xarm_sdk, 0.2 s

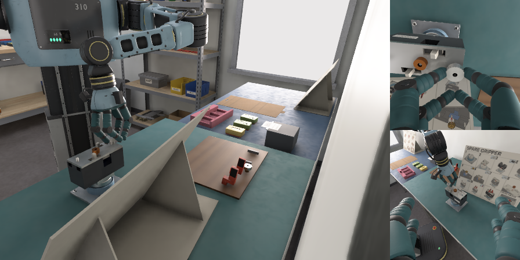R 325 -302 351, 30 83 -48, 93 -37 -6, 112, tips 19 -66 131, 19 66 131, -19 66 131, -19 -66 131. L 410 19 143, 18 7 -98, -49 87 -2, 19, tips 19 18 131, 19 -18 130, -19 -7 127, -19 7 128. Base. Camera 1032 -160 460, -74 52 -42, 56 83 4
right.set_servo_cartesian([325.2, -302.3, 351.5, -172.9, -61.3, 62.1])
right.set_gripper_position(850)
right.move_thumb(18.6, -65.8, 131.2)
right.move_index(18.6, 65.7, 131.2)
right.move_middle(-18.6, 65.7, 131.2)
right.move_ring(-18.6, -65.7, 131.2)
left.set_servo_cartesian([409.6, 19.1, 142.8, -178.6, 11.3, -150.4])
left.set_gripper_position(148)
left.move_thumb(18.5, 17.8, 130.9)
left.move_index(18.6, -17.8, 130.3)
left.move_middle(-18.6, -6.9, 127.4)
left.move_ring(-18.6, 7.1, 127.6)
base.move(0.0, 0.0, 0.0)

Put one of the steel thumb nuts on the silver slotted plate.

right.set_servo_cartesian([325.1, -302.0, 351.6, -172.8, -61.3, 62.0])
left.set_servo_cartesian([410.1, 18.9, 142.4, -178.6, 11.2, -149.9])
left.set_gripper_position(40)
left.move_thumb(18.5, 15.8, 130.9)
left.move_index(18.6, -13.8, 129.3)
left.move_middle(-18.6, -5.3, 126.8)
left.move_ring(-18.6, 5.4, 127.0)
base.move(0.0, -0.1, 0.0)
